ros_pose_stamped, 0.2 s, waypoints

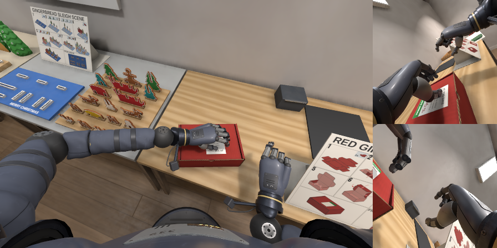R 333 -280 962, 70 -55 -45, 60 12 79, 40, tips 15 9 125, 15 84 125, 6 44 74, -10 40 66, -22 39 59. L 392 -130 913, 7 -66 -74, -8 74 -67, 31, tips 15 -23 124, 21 -69 125, 4 -69 125, -13 -70 121, -28 -72 109. Base. Head 0 56. Camera 122 -1 1450, 57 0 -82, 0 -100 0
right_pose: {position: {x: 0.3333, y: -0.2796, z: 0.9619}, orientation: {x: 0.655, y: 0.546, z: 0.112, w: 0.510}}
right_gripper: {position: 0.0397}
right_thumb: {thumb_x: 0.0149, thumb_y: 0.0095, thumb_z: 0.1247}
right_index: {index_x: 0.0149, index_y: 0.0844, index_z: 0.1252}
right_middle: {middle_x: 0.0064, middle_y: 0.0439, middle_z: 0.0743}
right_ring: {ring_x: -0.0103, ring_y: 0.0403, ring_z: 0.0663}
right_little: {little_x: -0.0218, little_y: 0.0395, little_z: 0.0593}
left_pose: {position: {x: 0.3922, y: -0.1296, z: 0.9127}, orientation: {x: -0.048, y: 0.933, z: -0.357, w: 0.018}}
left_gripper: {position: 0.0312}
left_thumb: {thumb_x: 0.0149, thumb_y: -0.0232, thumb_z: 0.1243}
left_index: {index_x: 0.0208, index_y: -0.0695, index_z: 0.1252}
left_middle: {middle_x: 0.0039, middle_y: -0.0693, middle_z: 0.1251}
left_ring: {ring_x: -0.0127, ring_y: -0.0702, ring_z: 0.1213}
left_little: {little_x: -0.0279, little_y: -0.0722, little_z: 0.1089}
base: {forward: 0.0000, left: 0.0000, turn_left: 0.000}
head: {pan: 0.000, tilt: 0.969}

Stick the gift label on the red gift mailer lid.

right_pose: {position: {x: 0.3330, y: -0.2788, z: 0.9618}, orientation: {x: 0.656, y: 0.545, z: 0.112, w: 0.510}}
right_gripper: {position: 0.0393}
right_thumb: {thumb_x: 0.0149, thumb_y: 0.0094, thumb_z: 0.1247}
right_index: {index_x: 0.0150, index_y: 0.0845, index_z: 0.1256}
right_middle: {middle_x: 0.0064, middle_y: 0.0438, middle_z: 0.0743}
right_ring: {ring_x: -0.0104, ring_y: 0.0403, ring_z: 0.0659}
right_little: {little_x: -0.0216, little_y: 0.0395, little_z: 0.0593}
left_pose: {position: {x: 0.3923, y: -0.1290, z: 0.9003}, orientation: {x: -0.047, y: 0.932, z: -0.358, w: 0.018}}
left_gripper: {position: 0.0303}
left_thumb: {thumb_x: 0.0146, thumb_y: -0.0242, thumb_z: 0.1242}
left_index: {index_x: 0.0208, index_y: -0.0697, index_z: 0.1252}
left_middle: {middle_x: 0.0039, middle_y: -0.0692, middle_z: 0.1252}
left_ring: {ring_x: -0.0127, ring_y: -0.0701, ring_z: 0.1213}
left_little: {little_x: -0.0278, little_y: -0.0721, little_z: 0.1089}
